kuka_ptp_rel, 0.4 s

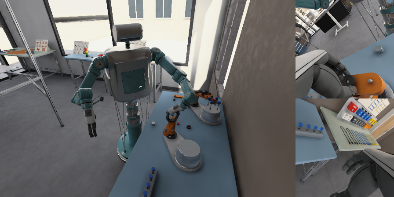R joints 14 41 6 119 32 -92 24, 451 -395 253, 0 0 -100, 98 -20 0, 59, tips 15 10 124, 21 84 125, 4 84 126. L joints 66 19 -61 52 95 -86 -89, 512 126 170, 0 0 -100, 40 92 0, 22, tips 18 -27 124, 21 -66 125, 4 -63 125. Torso joints 399. Base. Camera 1155 -378 852, -77 37 -53, 45 89 -3

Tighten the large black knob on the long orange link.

R: PTP_REL {A1 0.05, A2 -0.06, A3 -0.15, A4 -0.16, A5 -0.10, A6 0.10, A7 -0.02}
R: GRIP(59.1)
L: PTP_REL {A1 -2.79, A2 5.66, A3 0.18, A4 10.86, A5 -1.00, A6 8.07, A7 14.51}
L: GRIP(26.6)
L: SET_thumb({thumb_x 0.7, thumb_y 25.6, thumb_z 8.3})
L: SET_index({index_x 1.1, index_y -17.7, index_z 5.3})
L: SET_middle({middle_x -1.3, middle_y -10.1, middle_z 3.4})
